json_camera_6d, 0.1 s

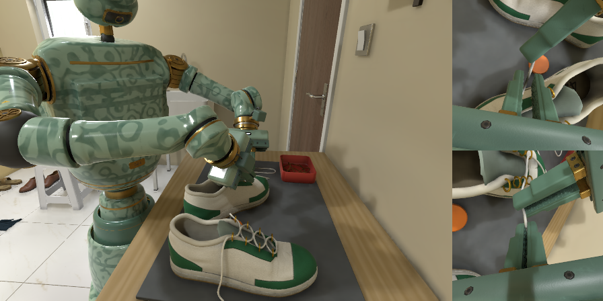R 55 60 571, 46 44 77, 37 -89 28, 2. L 51 65 612, -2 96 -29, -100 -4 -7, 13. Base. Camera 406, 0 -93 -37
{"right": {"position": [0.055, 0.060, 0.571], "rotation": [-0.806, -0.153, 0.572, 0.368, -0.886, 0.282], "gripper": 0.002}, "left": {"position": [0.051, 0.065, 0.612], "rotation": [0.077, -0.286, -0.955, -0.997, -0.044, -0.067], "gripper": 0.013}, "base": [0.000, 0.000, 0.000]}

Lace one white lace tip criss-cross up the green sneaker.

{"right": {"position": [0.055, 0.060, 0.571], "rotation": [-0.806, -0.153, 0.572, 0.369, -0.886, 0.282], "gripper": 0.000}, "left": {"position": [0.051, 0.065, 0.612], "rotation": [0.077, -0.286, -0.955, -0.997, -0.044, -0.067], "gripper": 0.000}, "base": [0.000, 0.000, 0.000]}
